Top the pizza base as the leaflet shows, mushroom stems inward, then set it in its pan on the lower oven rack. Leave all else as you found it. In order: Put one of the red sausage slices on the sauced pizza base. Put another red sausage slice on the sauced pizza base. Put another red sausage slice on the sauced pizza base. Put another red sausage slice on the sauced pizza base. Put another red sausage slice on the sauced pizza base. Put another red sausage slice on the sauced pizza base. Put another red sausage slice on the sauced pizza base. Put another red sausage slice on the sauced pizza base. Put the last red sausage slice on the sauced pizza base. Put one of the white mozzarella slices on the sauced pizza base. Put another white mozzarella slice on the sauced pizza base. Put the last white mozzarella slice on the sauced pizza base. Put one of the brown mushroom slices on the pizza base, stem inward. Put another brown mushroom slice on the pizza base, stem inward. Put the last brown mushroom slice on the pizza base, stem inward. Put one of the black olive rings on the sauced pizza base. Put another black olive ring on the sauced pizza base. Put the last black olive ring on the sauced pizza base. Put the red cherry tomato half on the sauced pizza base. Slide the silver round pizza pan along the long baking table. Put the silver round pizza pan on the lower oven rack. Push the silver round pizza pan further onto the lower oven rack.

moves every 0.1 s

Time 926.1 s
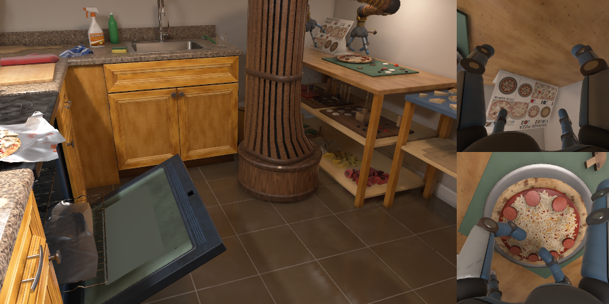C525 R746611946501600501402501478042t500469663i643500660m500530663r354500658e749524844 L670594999536581546409542499195t500610679i610500679m500390679r390500679e583602921

R516497449499494501500e517495456
R516498449499494501500
R516499449499494501500
R515500448499494500500
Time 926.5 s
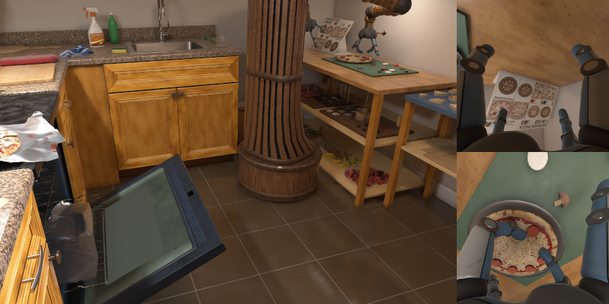C525 R753611923500600501405501469042t500469663i643500660m500530663r354500658e755523822 L670594999536581546409542499195t500610679i610500679m500390679r390500679e583603921

R516501448499495500500
R516502449499495501500e504497456
R515503450499494501500e502495457
R515503451499494500500e500496458
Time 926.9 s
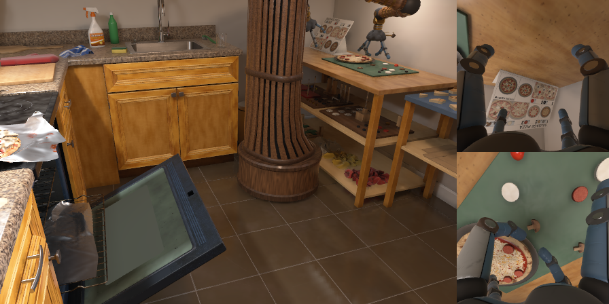C525 R760612901500600501408500461042t500469663i643500660m500530663r354500658e757522800 L670594999536581546409542499195t500610679i610500679m500390679r390500679e583602921

R515505450499494500500e497499457
R515506450499494500500e495499458
R514506453499494500500e494498462
R512507459500495500500e494497467
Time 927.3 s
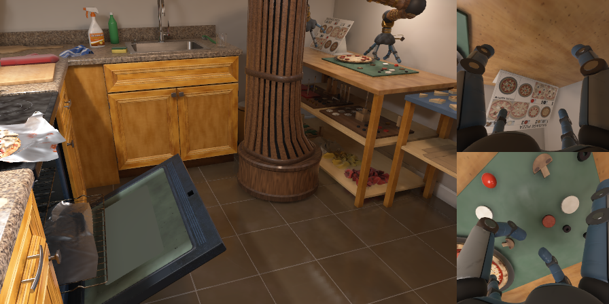C525 R767615879500600500412501452042t500469663i643500660m500530663r354500658e754521780 L670594999536581546409542499195t500610679i610500679m500390679r390500679e583602921

R509509467499496500500e494500475
R507509476499496500500e495503484
R504508486e497503492
R501506494
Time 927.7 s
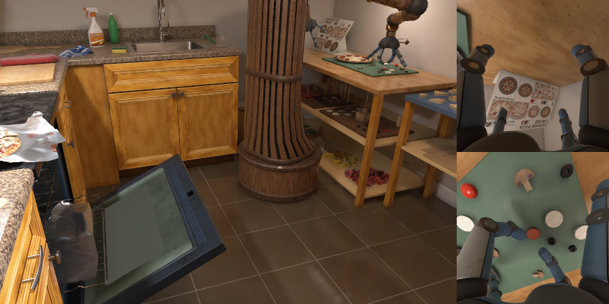C525 R770619870500600500414500448042t500469663i643500660m500530663r354500658e752521771 L670594999536581546409541499195t500610679i610500679m500390679r390500679e583602921

hold
R499500500500500500500
hold
hold
hold
